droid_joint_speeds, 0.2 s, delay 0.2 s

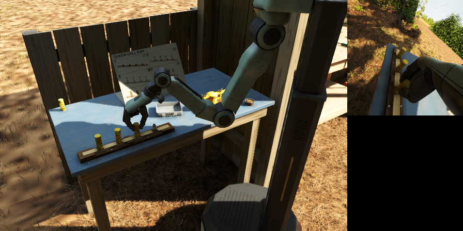R joints -25 16 117 2 -94 -2, 566 263 921, 2 3 -100, 88 47 3, 15, tips 19 38 148, 31 70 150, 7 73 149, -14 52 68. Torso joints 606. Base. Camera -4 1171 1641, 33 -78 -53, -93 -38 -2

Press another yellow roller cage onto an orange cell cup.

[0.00, 0.03, 0.07, 0.00, -0.08, 0.00, 0.87, -0.010, -0.085, 0.020, 0.010, 0.051, 0.015, 0.000, 0.041, 0.011, 0.000, 0.000, 0.000, 0.000, 0.000, 0.000, 0.00]
